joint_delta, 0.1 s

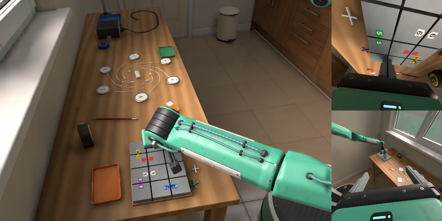R joints 54 24 -21 105 -84 87 -46, 576 -69 472, 2 90 -43, 95 12 29, 110. L joints 13 56 -15 80 82 -64 -52, 590 519 41, 37 -38 -85, 71 70 0, 2. Torso joints 741. Camera 259 910 612, 47 -59 -65, -81 -59 -5

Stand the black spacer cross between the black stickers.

L500498499498499501498498
